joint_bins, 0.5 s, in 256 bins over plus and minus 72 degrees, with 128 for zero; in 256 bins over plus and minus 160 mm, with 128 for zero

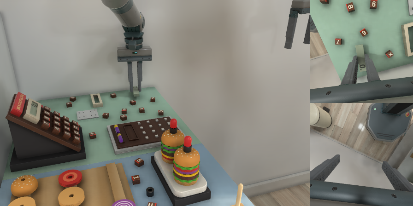R joints 96 -24 144 144 -47 -57 -131, 318 -307 198, 0 0 -100, 0 100 0, 128. L joints 63 34 -98 72 -107 62 -162, 634 267 35, 0 0 -100, 45 89 0, 21. Torso joints 945. Base. Camera -257 807 460, 74 -52 -43, -58 -81 0

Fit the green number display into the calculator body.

128 128 128 128 128 128 128 255 127 153 126 163 117 129 146 0 128 128 128 128
